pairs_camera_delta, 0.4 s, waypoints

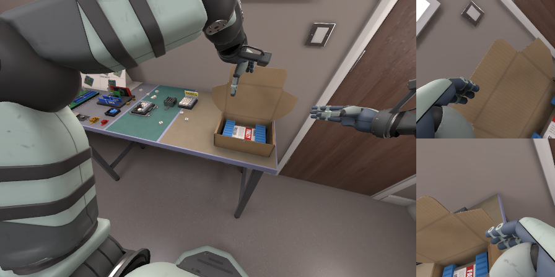R 317 -77 401, -87 -14 47, 48 -30 82, 81, tips 13 -10 103, 18 89 104, 3 90 105, -11 90 102. L 102 -168 417, 11 57 82, -51 74 -45, 81, tips 13 24 96, 18 -102 96, 4 -103 97, -11 -103 94. Base. Head 16 45. Camera 1259, 0 -70 -71

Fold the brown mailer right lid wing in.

R: position x=-2 y=-3 z=+1 rotation rx=+0.7 ry=-0.3 rz=+1.9 thumb thumb_x=+0 thumb_y=+0 thumb_z=+0 | L: position x=+1 y=+0 z=+1 rotation rx=-0.1 ry=-0.1 rz=+0.0 thumb thumb_x=-1 thumb_y=+0 thumb_z=+0 index index_x=+0 index_y=+0 index_z=+0 middle middle_x=+0 middle_y=+0 middle_z=+0 ring ring_x=+0 ring_y=+0 ring_z=+0 | base forward=+0 left=+0 turn_left=+0.0
